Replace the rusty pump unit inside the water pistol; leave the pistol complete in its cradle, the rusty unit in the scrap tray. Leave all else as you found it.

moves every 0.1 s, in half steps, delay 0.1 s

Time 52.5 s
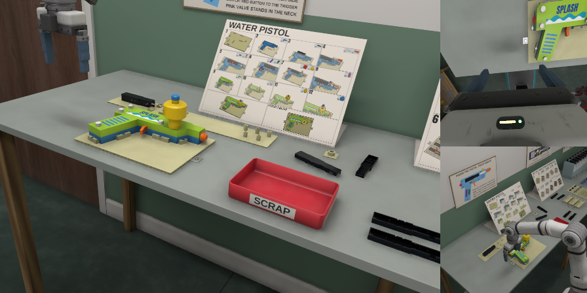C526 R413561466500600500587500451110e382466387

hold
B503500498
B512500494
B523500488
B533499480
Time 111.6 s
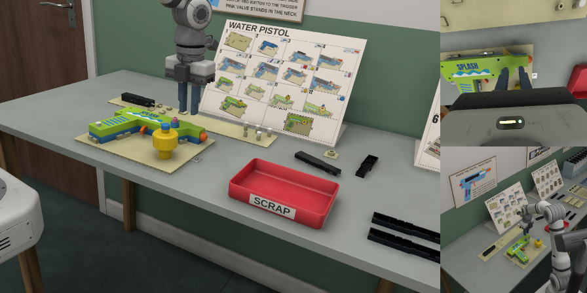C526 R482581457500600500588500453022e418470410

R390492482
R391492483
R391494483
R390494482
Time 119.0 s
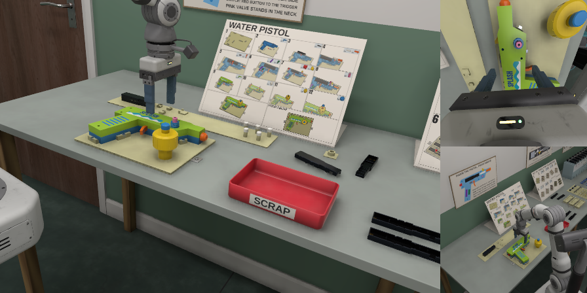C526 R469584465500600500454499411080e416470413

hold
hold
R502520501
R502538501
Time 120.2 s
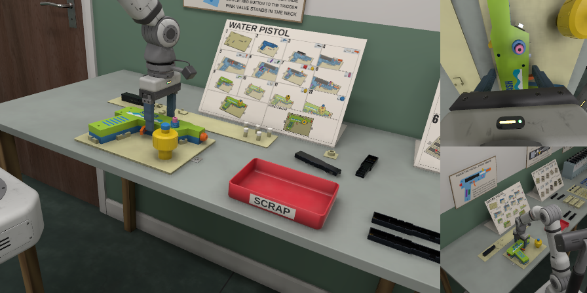C526 R469594465500600500454500411080e421473418

R500498500
hold
hold
hold
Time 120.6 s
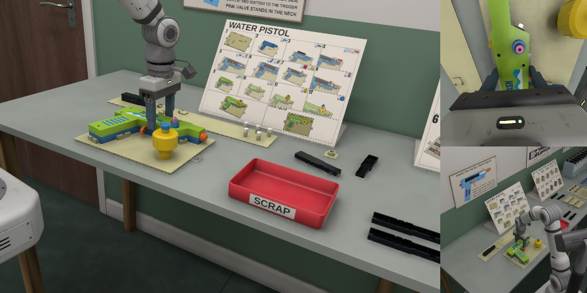C526 R469594465500600500454500411062e420473417

hold
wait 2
R500484500
R500464500
R499436502
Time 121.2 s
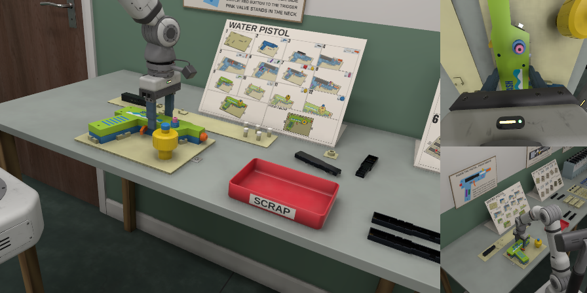C526 R469592465500600500454500411061e419472416

R492420507
R458442523
R424478541
R407502550
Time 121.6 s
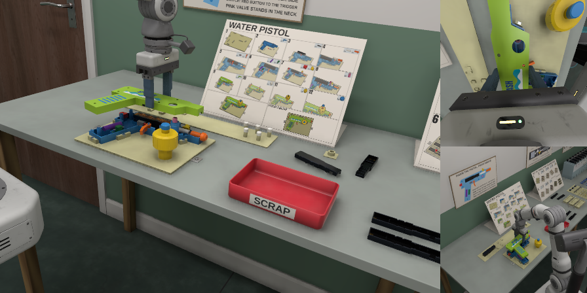C526 R464579468500600500454500411061e411468412

R405510551
R405512551
R405514551
R405514551
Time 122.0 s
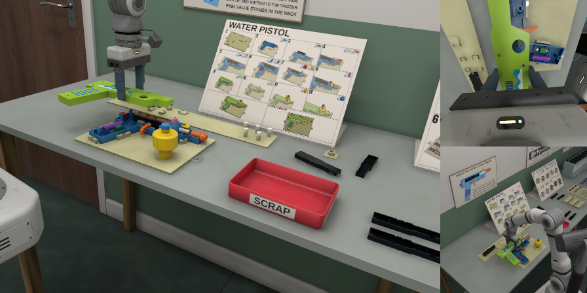C526 R443581479501600500454500411061e404468416

R404514553
R404512553
R406514552
R409524551
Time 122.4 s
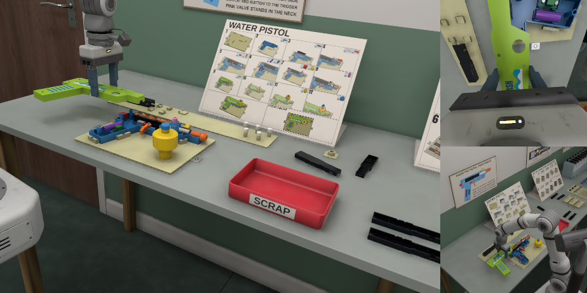C526 R423584490500600500454500411061e399469422

R416536546
R448556529
R481568510
R497560501
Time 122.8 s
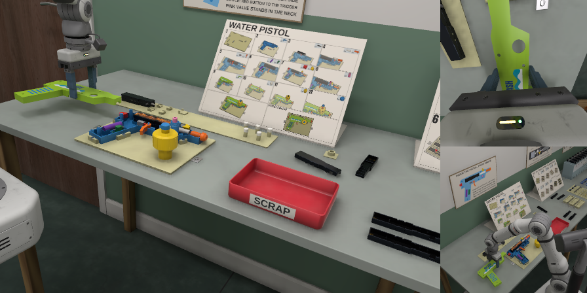C526 R409593498500600499454500411061e397473432

R500538500
R500516500
R500504500
hold
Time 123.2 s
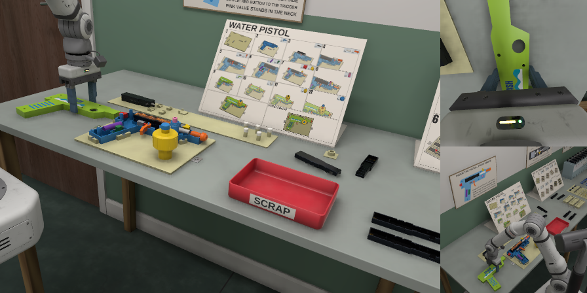C526 R409600498500600500454500411061e397475435

hold
R501500498500500500519
hold
hold
hold
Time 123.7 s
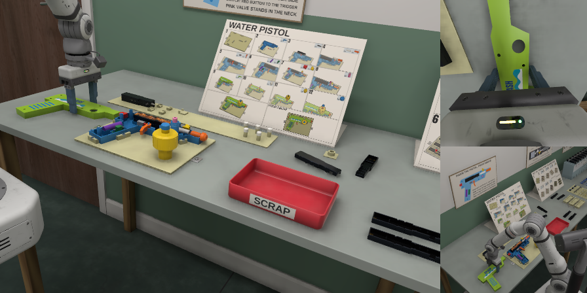C526 R409600498500600500454500411075e397475435

hold
hold
R500486500
R500460500
